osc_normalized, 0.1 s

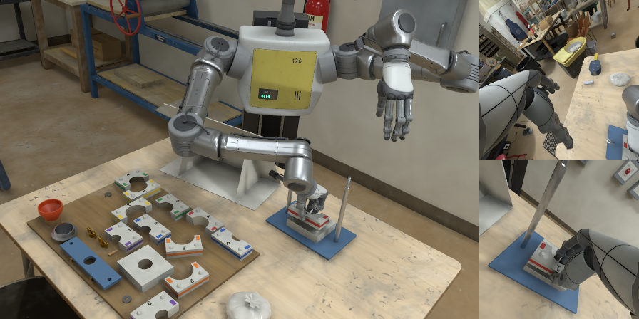R 512 71 83, 0 0 -100, -71 70 0, 25, tips 15 30 134, 25 70 135, 7 72 135, -11 46 60. L 621 195 463, 0 0 -100, -100 0 0, 104, tips 9 10 133, 25 -112 135, 6 -113 135, -11 -113 131. Base. Camera 1613 -204 953, -85 4 -52, 2 100 6

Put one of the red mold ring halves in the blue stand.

[0.002, -0.003, -0.015, 0.005, 0.020, 0.000, 0.81, 0.000, 0.000, 0.000, 0.000, 0.000, 0.000, 0.000, 0.000, 0.000, 0.000, 0.000, 0.000, 0.000, 0.000, 0.000, 0.000, 0.000, 0.000, -1.00, 0.000, 0.000, 0.000, 0.000, 0.000, 0.000, 0.000, 0.000, 0.000, 0.000, 0.000, 0.000, 0.000, 0.000, 0.000]
